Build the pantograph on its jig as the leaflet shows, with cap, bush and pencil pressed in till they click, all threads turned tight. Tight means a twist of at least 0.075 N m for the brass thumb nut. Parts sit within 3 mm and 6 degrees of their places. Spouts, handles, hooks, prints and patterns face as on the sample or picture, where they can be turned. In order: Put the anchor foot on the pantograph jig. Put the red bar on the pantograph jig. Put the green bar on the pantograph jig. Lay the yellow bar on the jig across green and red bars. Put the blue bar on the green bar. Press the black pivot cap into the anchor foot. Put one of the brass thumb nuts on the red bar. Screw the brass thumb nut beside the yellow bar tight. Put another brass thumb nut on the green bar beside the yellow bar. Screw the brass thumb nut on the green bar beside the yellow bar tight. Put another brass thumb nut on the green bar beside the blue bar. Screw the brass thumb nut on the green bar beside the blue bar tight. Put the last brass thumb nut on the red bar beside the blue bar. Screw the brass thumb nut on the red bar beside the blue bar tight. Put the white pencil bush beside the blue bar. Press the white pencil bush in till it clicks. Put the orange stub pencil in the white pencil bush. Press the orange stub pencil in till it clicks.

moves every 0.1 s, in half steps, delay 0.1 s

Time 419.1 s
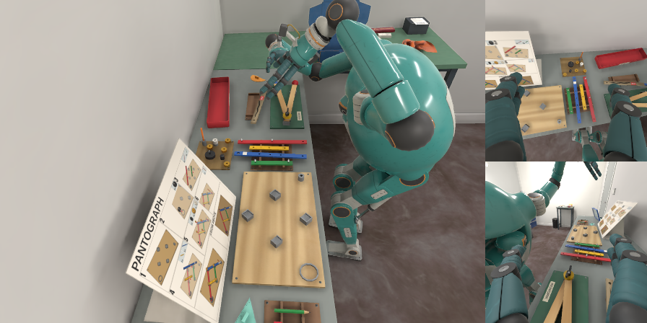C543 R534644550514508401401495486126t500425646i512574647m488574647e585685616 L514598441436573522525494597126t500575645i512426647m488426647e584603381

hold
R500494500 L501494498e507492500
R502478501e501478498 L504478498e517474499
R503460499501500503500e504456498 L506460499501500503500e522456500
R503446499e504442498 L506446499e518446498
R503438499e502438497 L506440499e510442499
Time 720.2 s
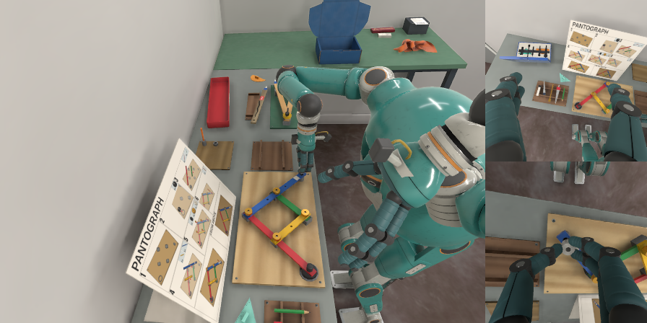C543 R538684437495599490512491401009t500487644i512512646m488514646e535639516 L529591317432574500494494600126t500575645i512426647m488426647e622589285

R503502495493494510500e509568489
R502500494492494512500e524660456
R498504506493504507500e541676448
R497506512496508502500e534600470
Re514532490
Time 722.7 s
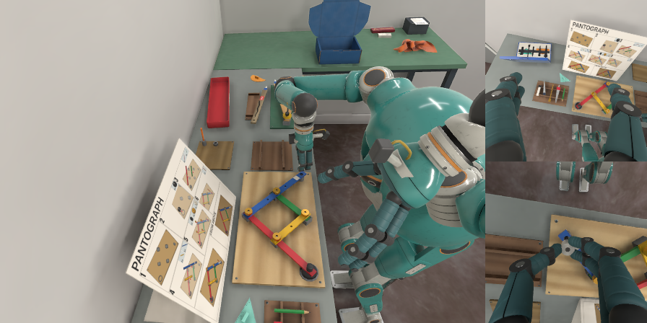C543 R538678437503600497511497401009t500486645i512511646m488513645e531644509 L529591317432574500494494600126t500575645i512426647m488426647e622589285

R500484500
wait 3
Rt500514494i500490496m500490496
hold
hold
R500504500498500503500e504494508
R502510501496500507500e507488514
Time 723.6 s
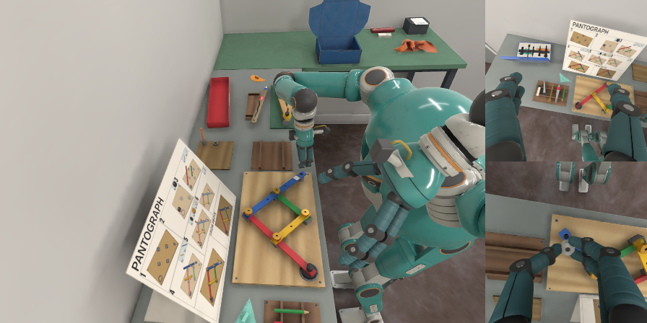C543 R538676436503600497511496401009t500486645i512511646m488513645e531641510 L529591317432574500494494600126t500575645i512426647m488426647e622589285

R503520502493500510500e510490521
R503530499492500512500e511504519
R501532498e511514512
R500530500498500503500e509518508
R502520501496500507500e511522512
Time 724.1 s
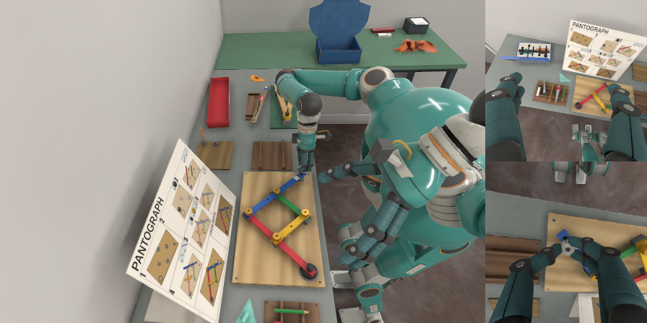C543 R538682436495600492512493401009t500486645i512511646m488513645e534642514 L529591317432574500494494600126t500575645i512426647m488426647e622589285

R504508501491498511500e515554503
R503500499490498512500e529630474
R501504506492502509500e538648460
R498504506e529586474
R499506504e511526490
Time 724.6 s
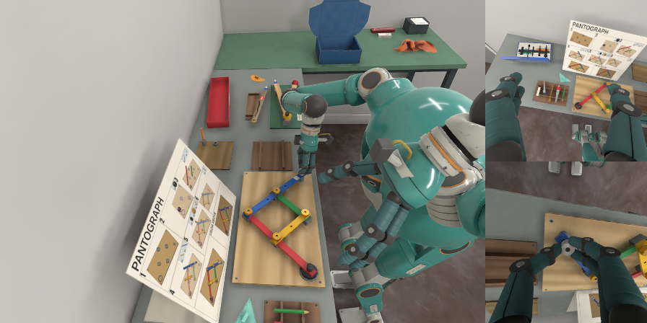C543 R539685437488598485513487402009t500486645i512511646m488513645e541666509 L529591317432574501494494600126t500575645i512426647m488426647e622589285

hold
R502502501501502498500
R503502502e498492503
R503502502507500493500e487478501
R498502499514498485500e475464491
